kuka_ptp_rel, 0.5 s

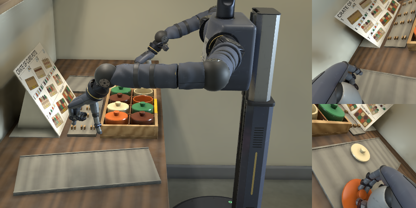R joints 85 104 -107 123 78 -34 1, 383 -411 37, 0 0 -100, 94 35 1, 15, tips 15 31 124, 24 61 125, 6 62 125, -10 40 64, -21 39 58. L joints 113 78 -116 87 114 -54 -34, 542 452 151, 0 0 -100, -83 56 0, 66, tips 15 9 124, 15 -102 125, 6 -44 74, -10 -40 66, -21 -39 60. Torso joints 657. Base. Camera 327 1789 762, -1 -93 -37, -100 0 2

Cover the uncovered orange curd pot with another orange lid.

R: PTP_REL {A1 1.90, A2 1.63, A3 7.07, A4 2.82, A5 4.40, A6 -7.92, A7 -0.03}
R: GRIP(0.1)
R: SET_thumb({thumb_x 0.0, thumb_y 1.1, thumb_z -0.3})
R: SET_index({index_x -0.1, index_y -1.3, index_z -0.2})
R: SET_ring({ring_x 0.1, ring_y 0.2, ring_z -3.4})
R: SET_little({little_x 0.3, little_y 0.1, little_z -2.9})
L: PTP_REL {A1 -0.04, A2 -0.01, A3 0.00, A4 -0.06, A5 0.06, A6 0.01, A7 -0.08}
L: GRIP(66.8)
